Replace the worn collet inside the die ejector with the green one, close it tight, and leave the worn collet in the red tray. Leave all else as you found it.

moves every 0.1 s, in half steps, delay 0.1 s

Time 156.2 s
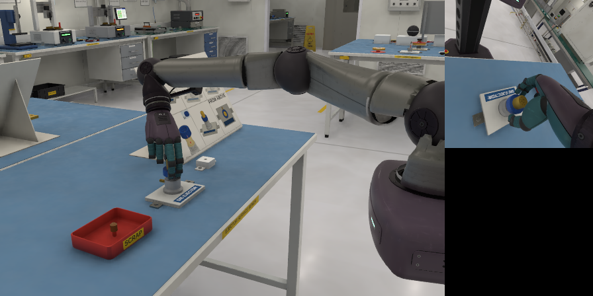C519 R469595487500600500531500405043t515517624i524576625m506575626r490540566l478539559e540537486

Rt500500499i500495500m500494500
Rt500505499i500498500m500497499
Rt501520496i499492498m500491497r500500498l501500498
Rt503533490i498486496m500486494r500500497
Rt504537487i498483495m500483493l501500497
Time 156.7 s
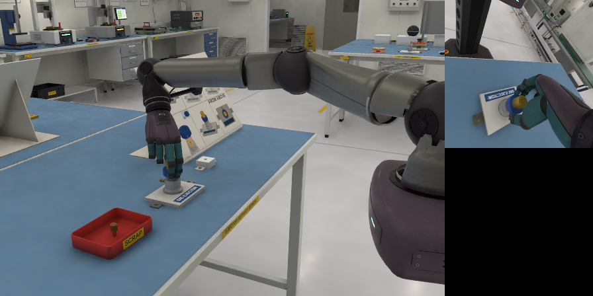C519 R469595487500600500531500405036t515520624i524572625m506571625r490540564l479539558e540537486

R501498498500510500500t504537487i498482495m499482493r500500497
R503498499500532500500t504534489i498483496m499483494r500500497l501500498
R503498499500564500500r500500497l500500498
R503500499502598501500t503528492i498486497m500486496r500500497l500500498
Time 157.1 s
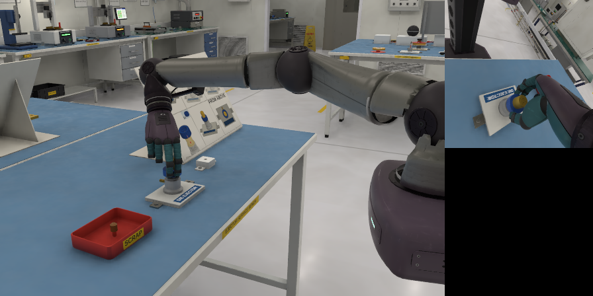C519 R469595488500600500510500401036t515521624i524572625m506571625r490540561l479539555e544537488

R503500499502626501500t503529491i498485496m500486495l500500498e636480554
R503498499499640502500t504533489i498483495m500484494r500501497l500501498
R503498499499648504500t504536487i498481495m500482493l500501498
R503498499499648504500r500501498e626422513
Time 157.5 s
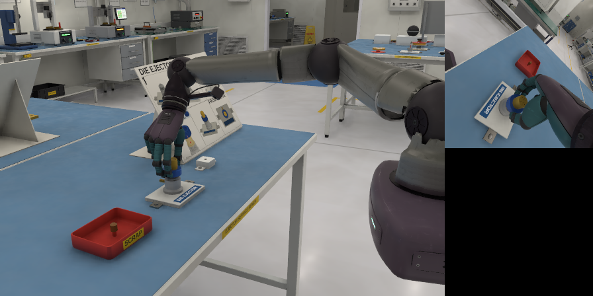C519 R469595488501600501447502415036t515521624i523572625m506571625r490541558l479540553e565532496

R503498497499644504500r500501498l500501499
R503498497499636504500l500501499
R502500494499626504500
R502500494501610504500m499483494r499501499
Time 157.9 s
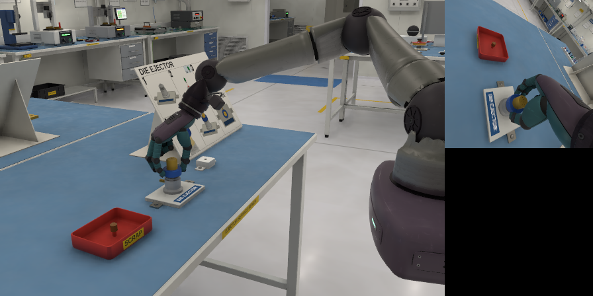C519 R469595488502600500401502486036t513520624i523571625m506571625r490542556l478541551e576510492

R502500494501596503500
R504500495501586503500
R503500497501580503500t508537487i498483495r500501500e374378331
R503500499501576503500
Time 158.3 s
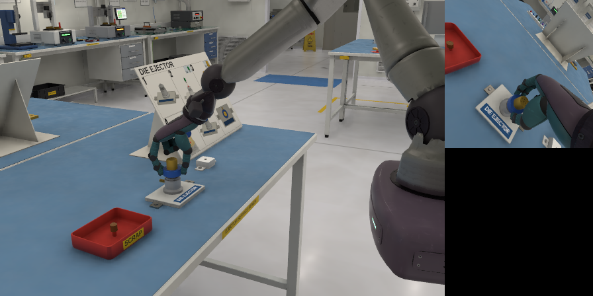C519 R469595487501600500404501529035t512521624i523571625m506571625r490542556l478541551e560484469

R503498499502574501500e376440325
R503498499500572500500
R501498498502574501500
R501498498502588501500
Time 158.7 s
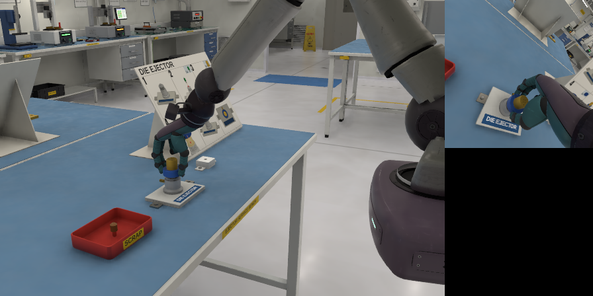C519 R469595488500600499424501564036t514521624i523572625m505571625r490543556l478541551e542476444

R499496496502604501500
R499496497502622501500
R499496497504636499500
R499496497503644499500
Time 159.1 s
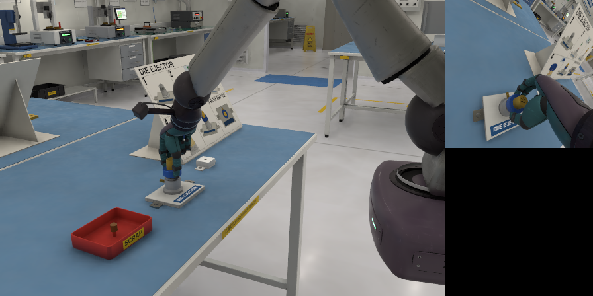C519 R469595488500600499477501597036t515520624i523572625m505571625r490543556l478541551e529480426

R499498496503646499500
R499498496502638501500
R499498496500626500500
R499498496500610500500
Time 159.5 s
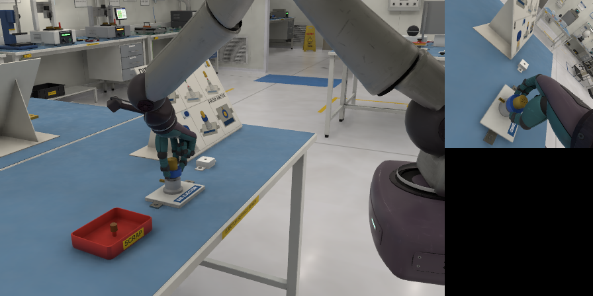C519 R469595488500600500552500585036t515521624i523572625m505571625r490543556l478541551e518491424

R499498497501594498500
R499498497501578498500
R501498498498564499500
R501498498498554499500
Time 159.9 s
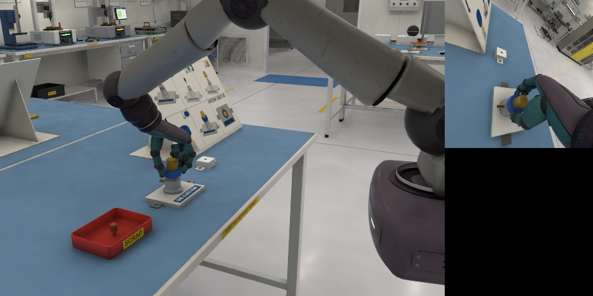C519 R469595488500600501588500548036t512521624i524572625m506572625r490543556l478541551e512501428

R503498497500546500500t509536488i498482495m499481493
R503498497500536500500
R503498497500524500500
R503498499500516500500t511535488
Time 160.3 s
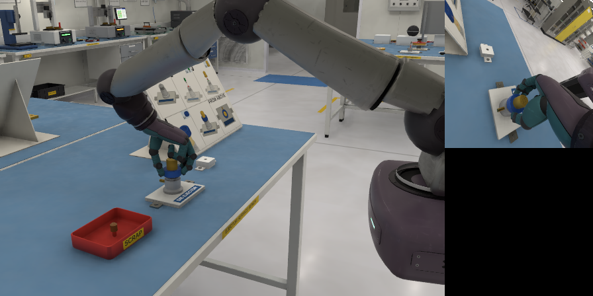C519 R469595487500600500595499532035t511522624i525572625m505572625r490543556l478541551e510506431

R503498499500512500500
R503498499500510500500
R503498499500510500500t512535488i496481495
hold
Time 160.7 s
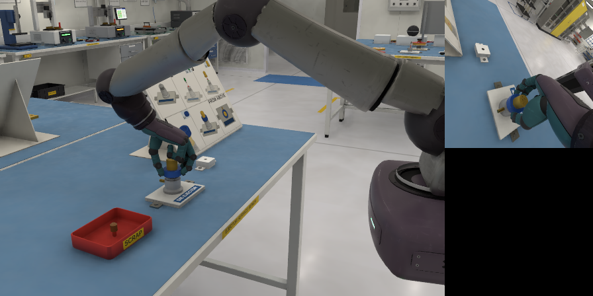C519 R469595487501600501596499527035t512522624i525572625m505571625r490543556l478541551e510507432

R503498499500506500500
hold
Rt513536487
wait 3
R502498501
hold
R503498503
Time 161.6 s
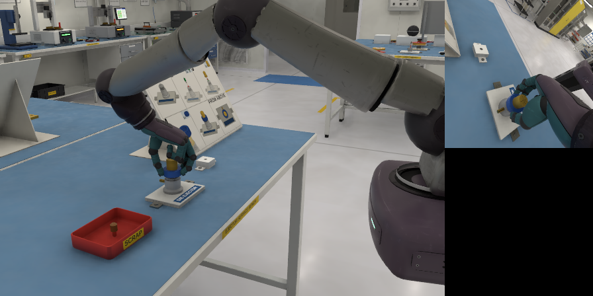C519 R469595487501600500597499526035t514521624i525572625m505571625r490543556l478541551e509508432

hold
Rt513536487i496480494m501482493
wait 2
R501498503499504502500t509526493i497486497m500487496
Rt502508499i499496499m500496499
Rt500499500i500501500m499501500
R502498501500502500500t500497500i500503500m500503500
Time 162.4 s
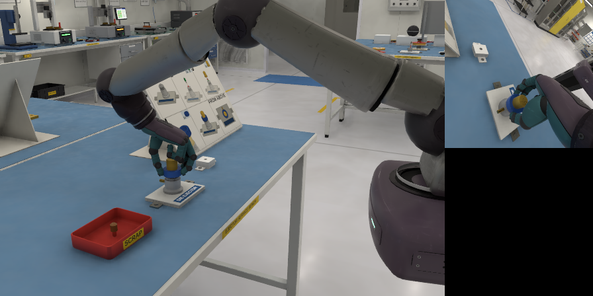C519 R469595487500600500597500525038t513519624i525573625m506572626r490543556l478541551e510507433

R502498501t501494500i500505500m500505500
R502494501t502483499i500519500m500518499r500500503l501498503
R502476501t502484500i499515500m500516500r500499504l501498506
R503450499t501491500i499509500m501511500r500496505
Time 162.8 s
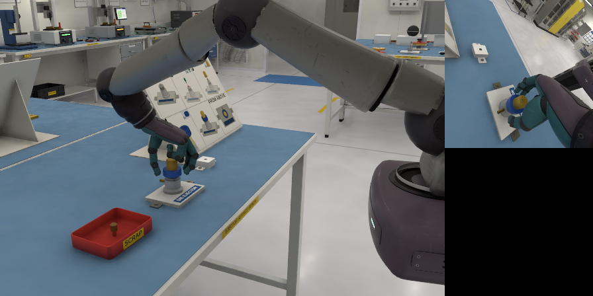C519 R469593488500600500597500524070t515503624i525589625m506589625r490542560l479539555e510507433

R503418499m501502500r500498505l500500502
R503394497500496500500t500501500r500501503l500500502
R511380493500474500500t500501500r500501503
R523380487500448500500r500500502l501499502e560400458
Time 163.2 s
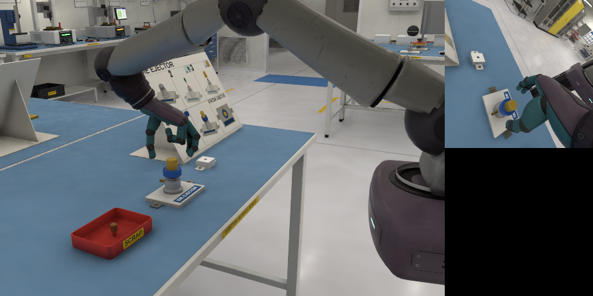C519 R469579487500600500596500528070t515504624i524589626m506589625r490541564l478539558e513500430

R544396474500416500500l500500502
R562418463500390500500r500499501
R579450450501376498500r500500501l500500501
R589476445501370498500r500500501
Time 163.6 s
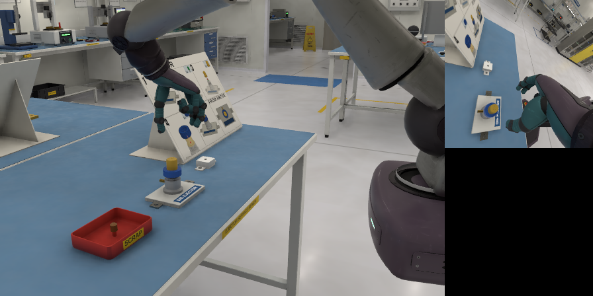C519 R479564481500600500561500579070t515504624i524589626m506589625r490540566l478539560e531477420

R585492445501368498500
R572498452500370500500
R554500463500388500500
R538502472500414500500
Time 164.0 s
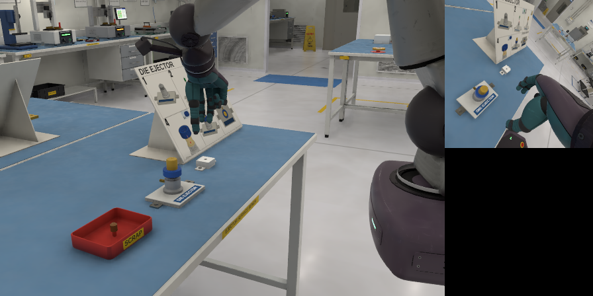C519 R490564474500600500496500600070t515504624i524589626m506589625r490540566l478539560e557462414

R522502484500446500500
R511500493
hold
hold
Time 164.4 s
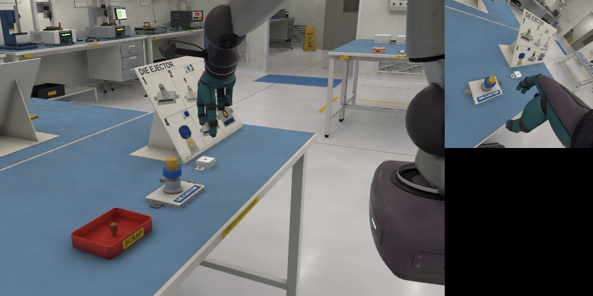C519 R492564473500600500479500598070t515504624i524589626m506589625r490540566l478539560e565460414

hold
hold
hold
hold
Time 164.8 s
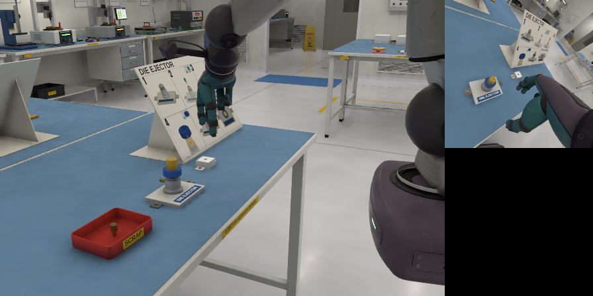C519 R492564473500600500479500598070t515504624i524589626m506589625r490540566l478539560e565460414

hold
hold
hold
